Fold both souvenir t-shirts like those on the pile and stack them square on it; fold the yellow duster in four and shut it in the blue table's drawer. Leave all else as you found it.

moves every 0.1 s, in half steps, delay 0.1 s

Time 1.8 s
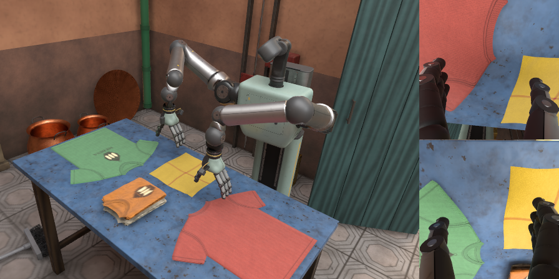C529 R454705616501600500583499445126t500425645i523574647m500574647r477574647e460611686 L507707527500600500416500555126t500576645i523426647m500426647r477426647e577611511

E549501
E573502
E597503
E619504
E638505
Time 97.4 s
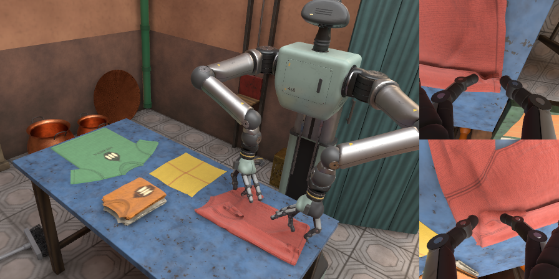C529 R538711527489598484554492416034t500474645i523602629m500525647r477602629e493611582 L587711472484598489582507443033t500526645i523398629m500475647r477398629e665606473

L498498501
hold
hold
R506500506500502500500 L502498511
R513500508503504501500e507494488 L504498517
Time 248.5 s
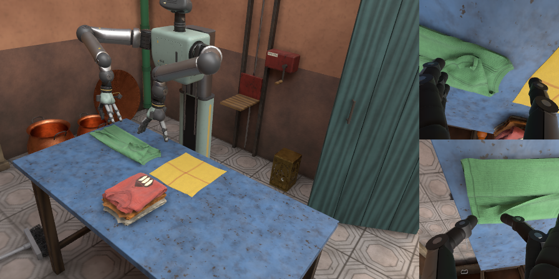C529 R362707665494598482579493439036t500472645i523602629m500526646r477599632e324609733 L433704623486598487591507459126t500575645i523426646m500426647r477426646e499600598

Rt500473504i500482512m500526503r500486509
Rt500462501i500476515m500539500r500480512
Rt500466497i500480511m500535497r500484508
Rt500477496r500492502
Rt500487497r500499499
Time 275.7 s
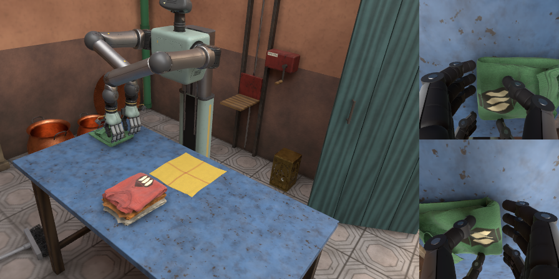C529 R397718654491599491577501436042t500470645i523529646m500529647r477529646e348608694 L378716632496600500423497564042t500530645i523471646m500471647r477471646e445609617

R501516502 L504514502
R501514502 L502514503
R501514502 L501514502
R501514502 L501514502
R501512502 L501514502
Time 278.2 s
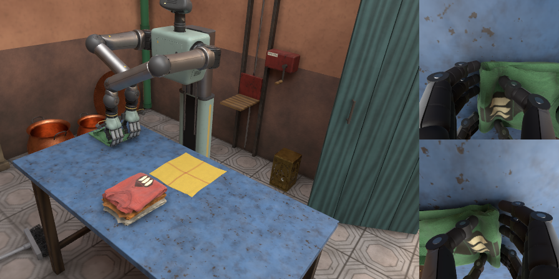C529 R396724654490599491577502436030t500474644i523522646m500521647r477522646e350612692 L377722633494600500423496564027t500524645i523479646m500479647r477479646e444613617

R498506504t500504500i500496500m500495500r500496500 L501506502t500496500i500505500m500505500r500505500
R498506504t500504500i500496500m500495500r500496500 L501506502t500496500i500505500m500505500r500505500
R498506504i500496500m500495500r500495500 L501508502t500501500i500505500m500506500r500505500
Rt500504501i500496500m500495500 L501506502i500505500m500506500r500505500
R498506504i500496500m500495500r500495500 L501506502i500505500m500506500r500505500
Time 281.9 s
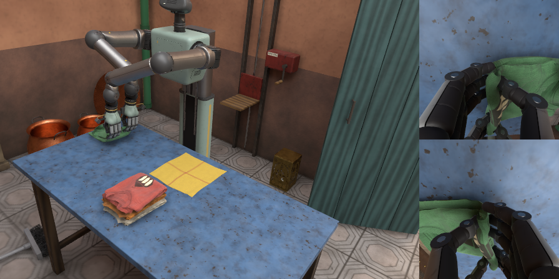C529 R395715655487599494577506436005t500480644i523499645m500503647r477499646e350606693 L376714633491600503423491564006t500519643i523499645m500496647r477499645e447608615

R504468499505500504500 L503468498505498504500
R504468499505498504500t500511496e521464491 L502468499503498505500
R502466499504500507500m500491496e531448489 L503466498503498505500
R502464499504500507500e535444491 L503464498504500507500
R504464499504500507500i500498499e536446493 L503464498504500507500
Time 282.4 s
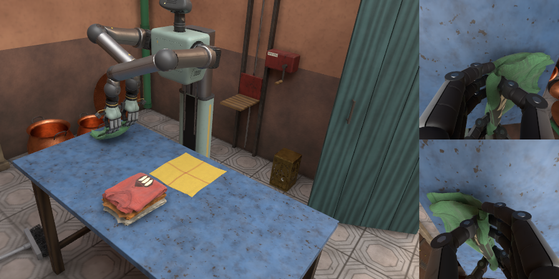C529 R395707654483598498576512436005t500480644i523498644m500503647r477499646e355597691 L377705632486599506423486562006t500519643i523499645m500496647r477499645e453604612

R504462499504500507500e528458496 L502462496506498506500
R502464499506500506500e522470497 L502464496506498506500
R501464497506500506500e527466497 L502464496504498507500
R502464499504500507500e535458499 L502464496504498507500
R502464499504498507500e531464499 L504464495504498507500
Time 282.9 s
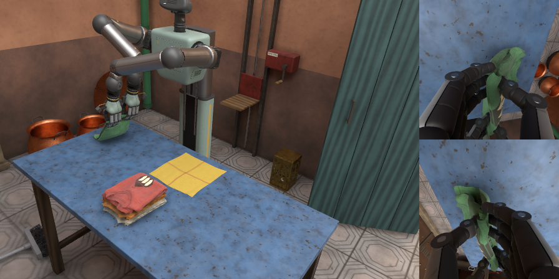C529 R395697653477597503576520437005t500480644i523498644m500503647r477499646e363585690 L377696631480597511424478561006t500519643i523499645m500496647r477499645e460600608

R500466500504496507500e522476500 L504466495504496507500t500490497
R499468498504494507500e519480500 L504468495504494507500
R498480501 L502482499
L500492500501498502500m500508497
R499498503 Li500504499
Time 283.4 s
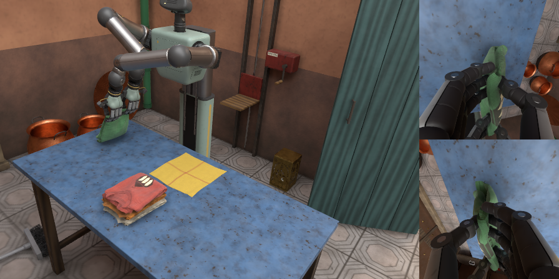C529 R395689653472596505576526441005t500480644i523498644m500503647r477499646e369577690 L378688630475596514423471557006t500519644i523499645m500496647r477499645e466597606

hold
hold
Lt500489496r500504498
hold
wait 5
R497484499502494503500 L501484494501494502500
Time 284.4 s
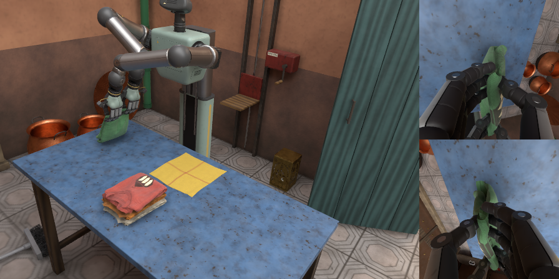C529 R395689653472596505576526441005t500480644i523498644m500503647r477499646e369577690 L378688630474596514423471557006t500519644i523500645m500496647r477500645e467597606

R494470494503488505500e525470505 L502470489503488505500
R493466493504486507500e537456509 L503464483504486507500
R493466493504486507500e532466508 L505466482504484507500
R489468490504486507500e522478507 L504468481504484507500
R486472490503486505500 L501472480503486505500
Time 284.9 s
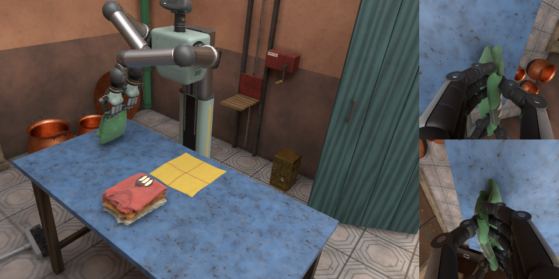C529 R393681650466594505581532451005t500480644i523498644m500503647r477499646e376570692 L378680626468594514419465547006t500519644i523500645m500496647r477500645e472596604

R485478488502486506500 L501478480503484505500
R486482490503484508500 L501480480502482506500
R485484491502480506500 L502484482502480506500
R483486489502478506500 L502486482502478506500
R481488489501478504500 L501488480501476504500
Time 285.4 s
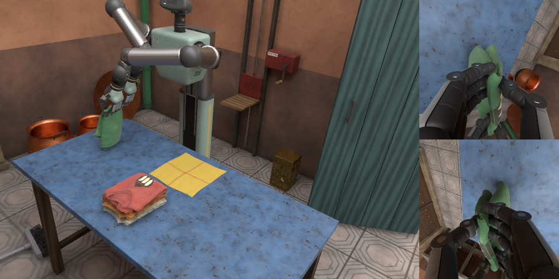C529 R388676646461592501586537466005t500480644i523498644m500503647r477499646e379566693 L379675620461592510414460531006t500519644i523500645m500496647r477500645e479595602

R478488488501478504500 L500488481499476506500
R475490488499478506500 L500490481499476506500
R475492488499478506500i500498499 L500490481501478504500m500509496
R477492487501478504500 L500492481501478504500
R476492485501478504500 L500494481501476504500
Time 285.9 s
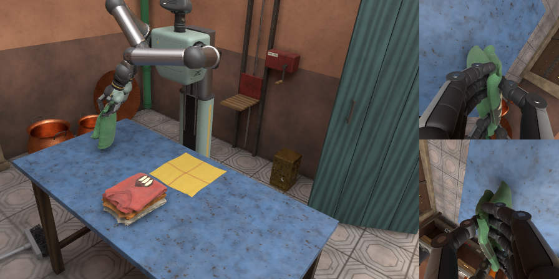C529 R382674641457590493590542485005t500480644i523498644m500503647r477499646e379563696 L378672614455589501411456512005t500519644i523500645m500496647r477500645e483596601

R474492486501476504500 L501494483501476504500
R475494488501478504500 L499494484501478504500
R475494488499478506500 L498494487499478506500
R474496486499478506500 L498494487499478506500
R475496488498478504500 L497494488498478504500e494494502
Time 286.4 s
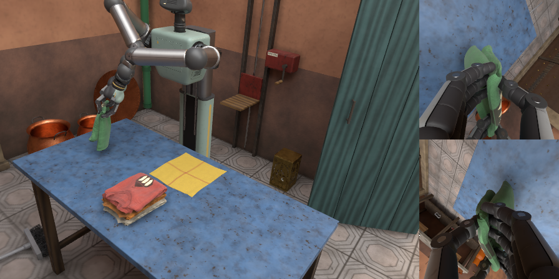C529 R375672636455588484589546505005t500480644i523498644m500503647r477499646e377562698 L378671608452587491413451492005t500519644i523500645m500496647r477500645e484597601

R476496485498478504500 L497496488498476504500
R474496486498480504500 L495496489498478504500
R474498486498480504500 L498498489498478504500
R477496487498480504500 L498496489498478504500
R477496487498480504500 L499496491498480504500
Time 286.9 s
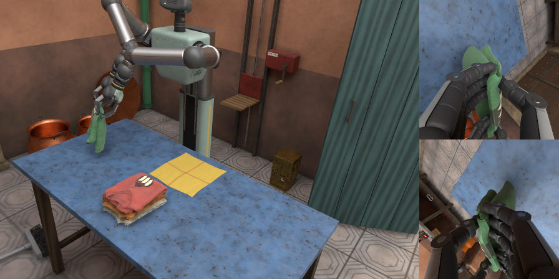C529 R369672631456586474584549522005t500480644i523498644m500503647r477499646e373561700 L377670604452585480418448475005t500519644i523500645m500496647r477500645e483596601

R477498487498480504500 L497496492498480504500
R477498487498480504500r500494497e466514510 L498498494499480503500
R478498488498482504500e454524511 L497498495499480503500
R478500488497482502500e450528511 L497498495498480504500
R480500487497480502500e449530514 L498498497498480504500
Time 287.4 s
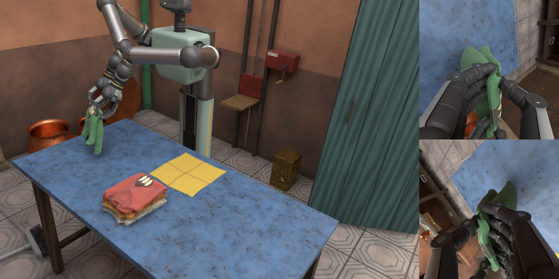C529 R363671626459584465577553536005t500481644i523498644m500503647r477499646e366563704 L376670602454583470426445461005t500519644i523500645m500496647r477500645e479596602

R480498487497480502500e452530515 L499498498498480504500
R481498489497482502500e457528514 L499498498497482502500
R482496488495482503500e464524514 L497498499497482502500
R483498489495484503500e467524515 L499498498497482502500
R485500491497484502500e468524514 L499498498497484502500
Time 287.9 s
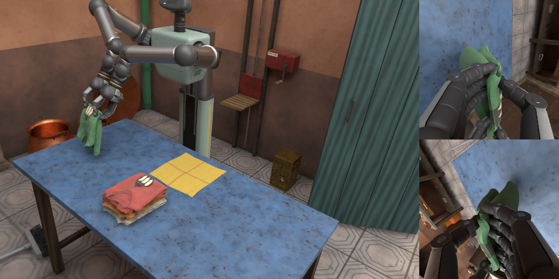C529 R358671622464582456568556548005t500481644i523498644m500503647r477499646e354569708 L375670600457581460436442450005t500519644i523500645m500496647r477500645e474595604

R486500490498484501500e474518512 L500498500497484502500
R486498490497486502500 L500498500497484502500
R489498490497486502500 L500498500498486501500e479492511
R488498493498488501500 L501498502499488503500e480486513
R488498493498490501500 L501498502499488503500
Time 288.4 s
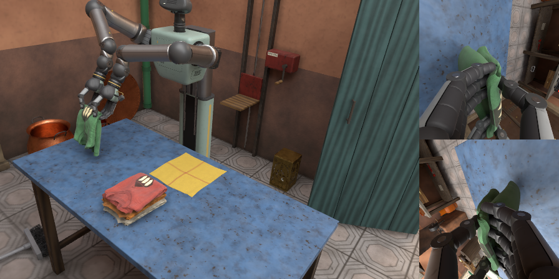C529 R355671618469581450559558556005t500481644i523498644m500503647r477499646e348572712 L375670600462580453445440442005t500519644i523500645m500496647r477500645e468593607

R491498494497490502500 L501498502498490501500e480486513
R493500497 L500498500498494501500
hold
L504500502
R501498502500500500500
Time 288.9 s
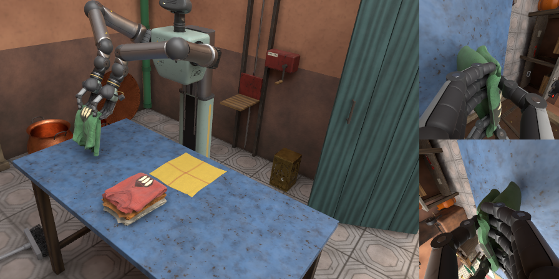C529 R353671617471580447556559559005t500481644i523498644m500503647r477499646e346573714 L374670599464579450449439440005t500519644i523500645m500496647r477500645e464590609

hold
hold
hold
R501492502e499498498 L503492501e497496499
R501478502e499484498 L503478501e497482499
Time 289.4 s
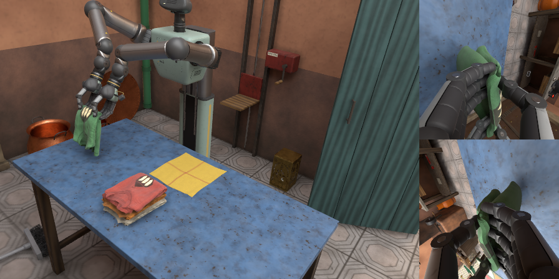C529 R353671617471580447555559559005t500481644i523498644m500503647r477499646e346573714 L375670600464579450449439440005t500519644i523500645m500496647r477500645e464590609

R501460502e499468498 L504462502e497468499
R501448504e500458500 L504450502e500460500
R501446504e500458500 L504446502e500458500
R501452502e499460498 L503450501e498460501
R500456500e499462496 L501456502e497462499
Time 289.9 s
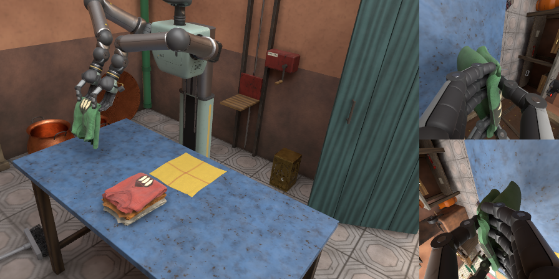C529 R353660617471580447555559559005t500481644i523498644m500503647r477499646e346564714 L375658600464579450449439440005t500519644i523500645m500496647r477500645e465581609

R499462503e499464496 L501462502e497464499
R499472503e498470494 L503472501e494470499
R501486502e498484494 L503486501
hold
hold
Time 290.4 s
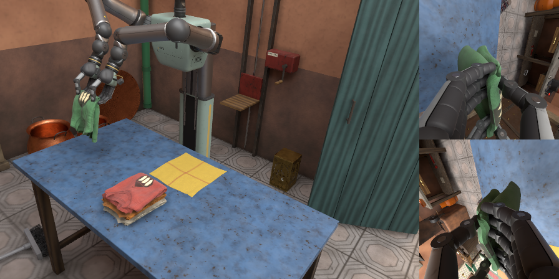C529 R353653617471580447555559559005t500481644i523498644m500503647r477499646e346554714 L375651599464579450449439440005t500519644i523500645m500496647r477500645e465571609

hold
R501496504
hold
hold
hold
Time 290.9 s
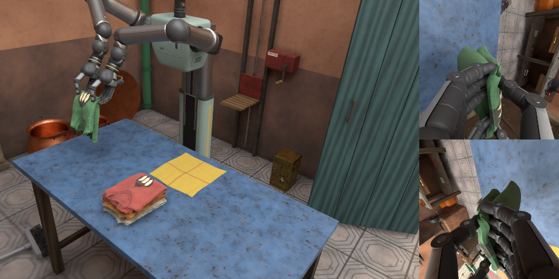C529 R353653617471580447555559559005t500481644i523498644m500503647r477499646e346554714 L375651599464579450449439440005t500519644i523500645m500496647r477500645e465571609

hold
hold
hold
hold
hold
